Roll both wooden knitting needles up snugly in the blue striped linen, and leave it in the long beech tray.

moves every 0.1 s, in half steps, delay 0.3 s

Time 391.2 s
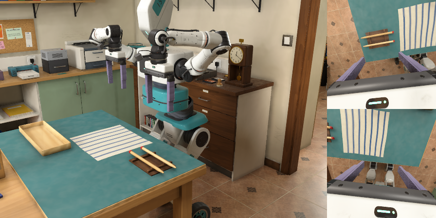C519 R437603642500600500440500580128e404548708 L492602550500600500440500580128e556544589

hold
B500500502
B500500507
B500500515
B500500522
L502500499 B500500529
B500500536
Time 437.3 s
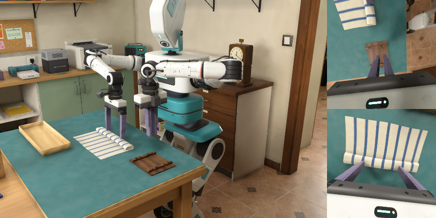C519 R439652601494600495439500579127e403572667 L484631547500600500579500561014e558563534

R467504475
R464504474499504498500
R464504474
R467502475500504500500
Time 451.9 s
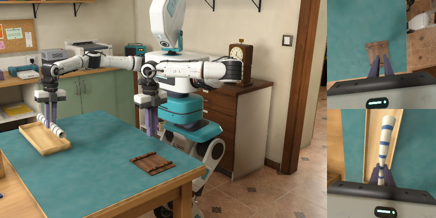C519 R359641597490599492578513561016e401576669 L484631547500600500579500561014e558563534

R484508507
hold
hold
hold
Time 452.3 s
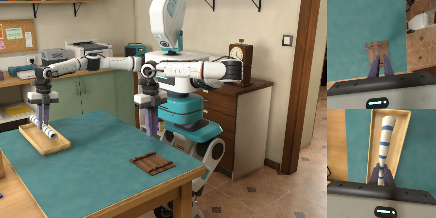C519 R351644601488599491578515561016e401578669 L484631547500600500579500561014e558563534

hold
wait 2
R502516499
R504532498
R507542501
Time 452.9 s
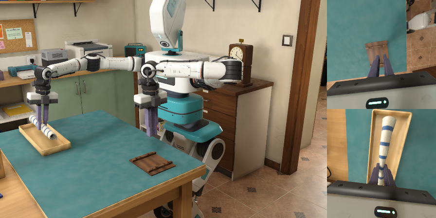C519 R350645601488599491578516561016e401578670 L484631547500600500579500561014e558563534

R509540505
R508532507
R507522506
R505510502
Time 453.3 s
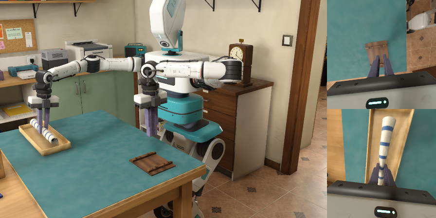C519 R351650601488599491577515561016e400580670 L484631547500600500579500561014e558563534

hold
hold
R501502502500500500530
hold
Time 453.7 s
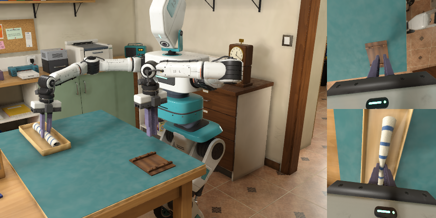C519 R353655602487599491577516561016e399582673 L484631547500600500579500561014e558563534

R498500501
hold
hold
hold
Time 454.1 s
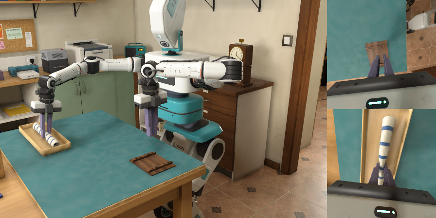C519 R353656603487599491577516561016e399582673 L484631547500600500579500561014e558563534

hold
hold
hold
hold
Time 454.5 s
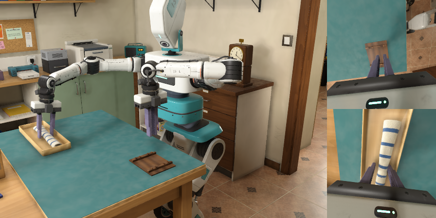C519 R352656603487599491578516561046e399582673 L484631547500600500579500561014e558563534

R500490500
R500472500
R502450499e503470501
R503430503
R517422512
R537426529
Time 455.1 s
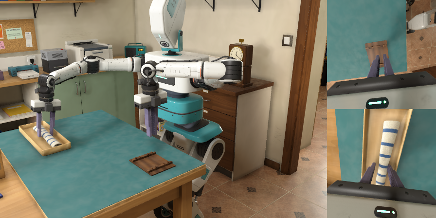C519 R352653602487599491577516561046e399581673 L484631547500600500579500561014e558563534

R555434543
R568446553
R568458553
R561464547
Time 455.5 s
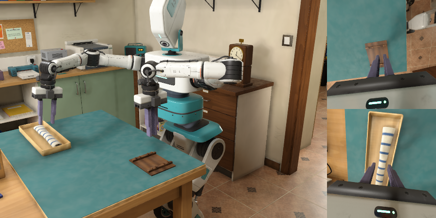C519 R357637605487599491577516561046e399572679 L484631547500600500579500561014e558563534

R550470537
R540476530e505482535
R527486521
R512494508
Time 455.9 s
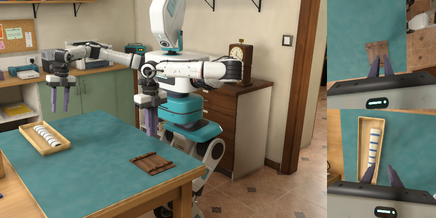C519 R370627616486599490577517561046e398566696 L484631547500600500579500561014e558563534

hold
hold
hold
hold
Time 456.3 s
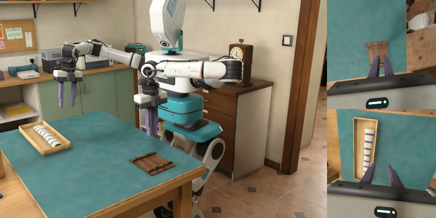C519 R376623621487599490577516561046e398563701 L484631547500600500579500561014e558563534

hold
hold
hold
hold
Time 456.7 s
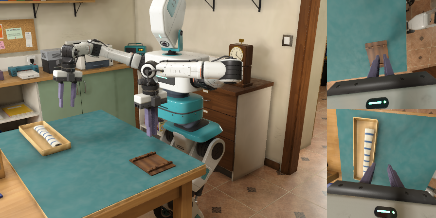C519 R376623621487599491578516561046e398563701 L484631547500600500579500561014e558563534

hold
hold
hold
hold
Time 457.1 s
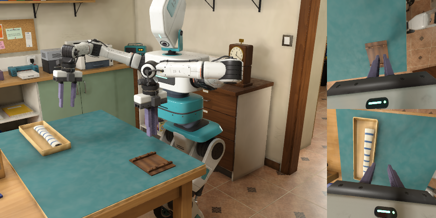C519 R376623621487599491578516561046e398563700 L484631547500600500579500561014e558563534

done
